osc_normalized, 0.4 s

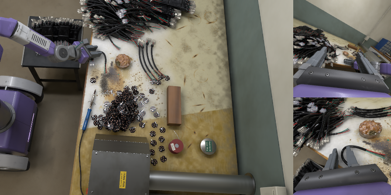R 538 256 19, 65 49 -58, 61 -79 0, 28. L 345 436 210, 97 -23 -7, -20 -94 28, 94. Camera 635 -414 1156, 13 37 -92, 99 4 15

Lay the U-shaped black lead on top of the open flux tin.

[0.000, 0.000, 0.000, 0.000, 0.000, 0.000, 1.00, 0.000, 0.000, 0.000, 0.000, 0.000, 0.000, -1.00]
